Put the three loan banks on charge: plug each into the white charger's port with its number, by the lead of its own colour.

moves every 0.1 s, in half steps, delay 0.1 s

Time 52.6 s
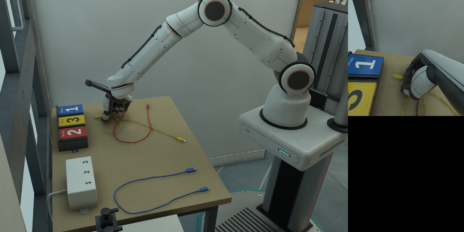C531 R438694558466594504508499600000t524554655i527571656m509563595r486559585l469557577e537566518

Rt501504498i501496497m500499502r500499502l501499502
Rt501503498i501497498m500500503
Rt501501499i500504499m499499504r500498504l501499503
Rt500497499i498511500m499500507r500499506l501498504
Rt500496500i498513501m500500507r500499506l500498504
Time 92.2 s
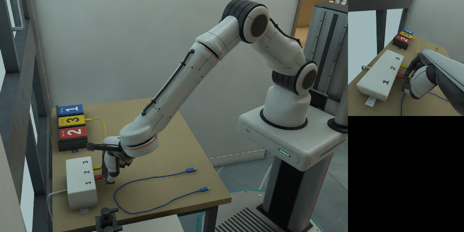C531 R456685454474596497476497597000t523557654i527576656m509561594r485560584l469557577e552563473

R515460510500504500500t502492501r500500503l501499503
R523452532502512501500t501497500i500501500m500500503r500500503l501500502
R528452560502522501500t499500500r500500503
R528470594500540500500m500500501r500500503l500500501
R525490619500556500500
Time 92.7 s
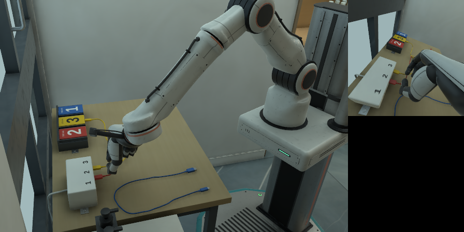C531 R460676461473596499485496599005t525547655i525585657m509561605r486558591l470555584e556556478

R522502629500566500500t500501500r500499502
R523502627502568501500
R524502630503568503500
R524502630503566503500
R524504630503566503500
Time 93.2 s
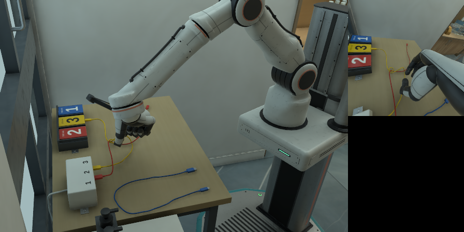C531 R467674494475596514541497591003t524549655i526585657m509561605r486557594l469555585e550556488

R522504629503566503500
R521504630503566503500
R522504629503566503500
R522504629503566505500
R522504626505564507500
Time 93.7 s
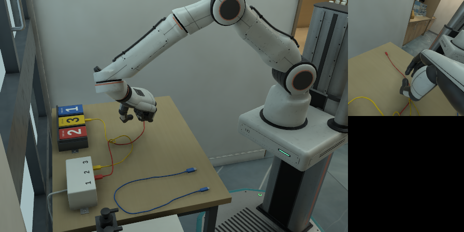C531 R473675530485595529587498550003t524549655i526585657m509561605r486557594l470555585e541561504

R520510625503562505500
R519520613503556505500
R519530595503546505500
R515536573502534504500
R510534547502518501500
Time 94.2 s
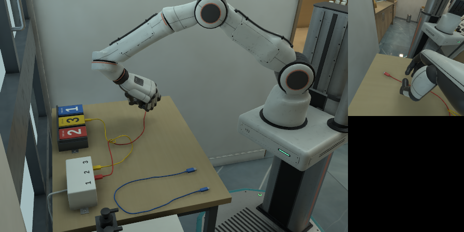C531 R478680561499594535600503497003t524549655i526585657m509561605r486557594l470555585e535570524

R507526529502506501500
R505514512
hold
R501498498
hold
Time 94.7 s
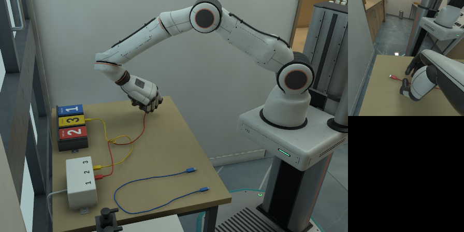C531 R480686569501593536599503488003t524549655i526585657m509561605r486557594l470555585e533574529

hold
hold
R504498498
hold
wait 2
R502512513
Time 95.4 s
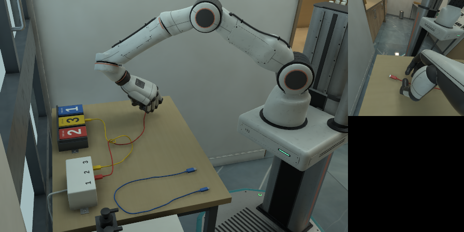C531 R480686569501593536599503488003t524549655i526585657m509561605r486557594l470555585e533574529

R502526525
R504530527
R503524515
R504522508
R502520504500498500500
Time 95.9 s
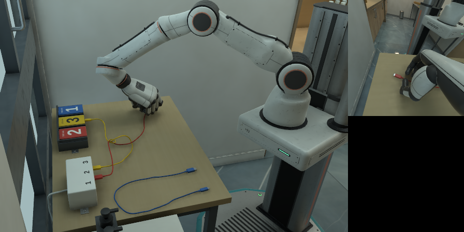C531 R480692574501593536599503488003t524549655i526585657m509561605r486557594l470555585e531578532

R502510501
hold
hold
Rt500504500i500496500
hold
Ri500496500
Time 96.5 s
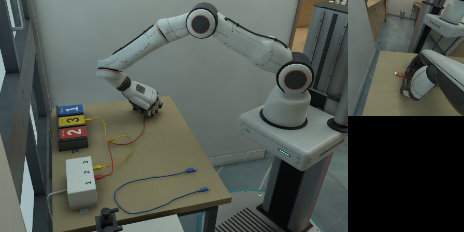C531 R480695574501593536599503489000t524551654i526583656m509561605r486557594l470555585e530580532

Rt500503500i500496500
Ri500496500
Rt500503500i501496500
Rt500503500i501496500
Rt500503500i501496500
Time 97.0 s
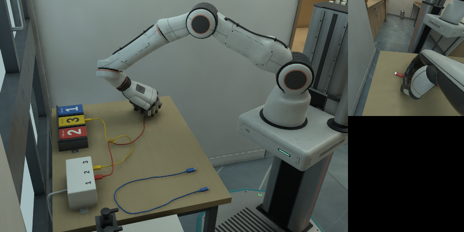C531 R480695574501593536599503489000t525555654i526578656m509561605r486557594l470555585e530580532

R503500500t500503500i500496500
Rt500502499i500497499
Rt500503498i500496498m500500498r500500498l501501498
Rt500504498m500500496r500501496l501501497
Ri501495498m500500496l501501496
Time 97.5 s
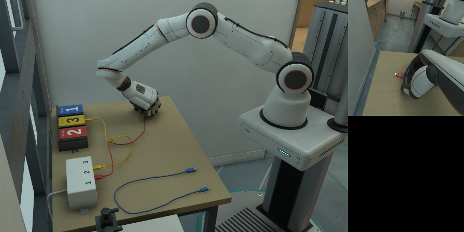C531 R480695574501593536599503489000t525557654i526575656m509561604r486557593l470556584e530580532

Rt501505498i501495497m500500496r500501496
hold
Rt501507497i501494496m500501497r500500498l500500498
hold
R501490496t501508497i501493496m500500498r500501498l500500498
R499472492
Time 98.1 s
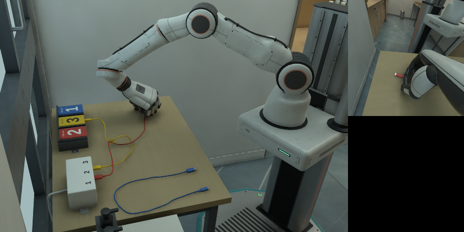C531 R480695574501593536599503489000t525557654i526575656m509563598r486558588l470557579e530580532

R494452485500492503500t501509496i502491495m500500498r500501498l500501498
R489438473497476503500t501509495m500500497r500501498
R484442460495462503500t501510495i502490494m500501496r499501497l500501497
R482458453492452501500t501511495i502489494r499501497
R480476449493446499500t501511494
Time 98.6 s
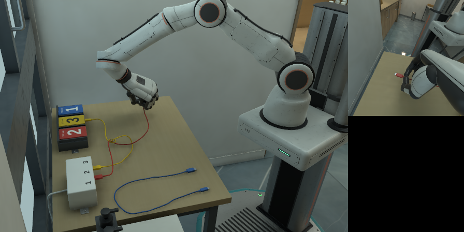C531 R476682567491594532599506510000t524557654i526575657m509563594r486559584l469558576e535569527

R479488448493446499500t502512494i503488493
R478494445491446498500i502487492
R477496447490446499500t501513493
R476496445492446501500t502514493i502486492
R477496447492446501500
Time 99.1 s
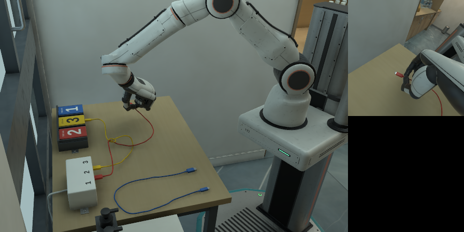C531 R469681552479597516581508558000t524558654i526575657m509563593r485560583l469558575e542559517

R477496447492446501500t503515492i503485491m500500499
R477496447493444502500t503516491r500501499
R476496448493444502500i503484490m500500499l501501499
R474498447493444502500
R475498450493446502500t503518490i503483489m500500499r500500498
